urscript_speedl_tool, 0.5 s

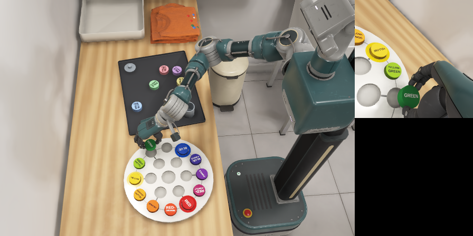R -114 1160 625, 0 100 1, -98 0 -21, 37, tips 15 20 124, 24 73 126, 6 72 125, -10 42 56, -22 41 51. Base. Camera 1232, -1 84 54, 100 1 0

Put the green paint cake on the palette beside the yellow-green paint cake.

speedl(in_tool([0.011, 0.004, 0.018, -0.01, 0.00, -0.04]), a=5)
rq_move(196)
set_thumb([0.000, 0.000, 0.000])
set_index([0.000, 0.000, 0.000])
set_middle([0.000, 0.000, 0.000])
set_ring([0.000, 0.000, 0.000])
set_little([0.000, 0.000, 0.000])
set_base([0.000, 0.000, 0.000])
